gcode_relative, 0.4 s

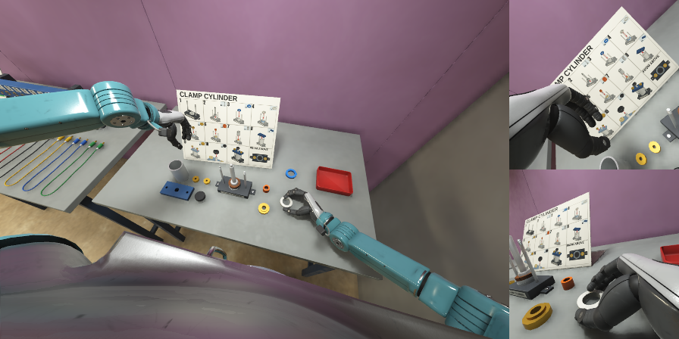R 410 -35 15, 1 87 -50, 98 9 18, 38, tips 18 20 124, 21 67 124, 4 80 126. L 432 344 237, 0 0 -100, -100 0 0, 27, tips 15 -26 124, 24 -68 125, 6 -68 126. Base. Head 14 54. Camera 102 18 634, 57 14 -81, 25 -97 0

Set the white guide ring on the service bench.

T1 G91 G1 X0.0 Y0.0 Z0.0 A0.0 B0.0 C0.0 S65.8
T1 M100 (thumb) -2.2 -14.5 0.0
T1 M100 (index) 0.0 16.1 1.0
T1 M100 (middle) 0.2 13.6 -1.0
T2 G91 G1 X0.0 Y0.0 Z0.0 A0.0 B0.0 C0.0 S27.4
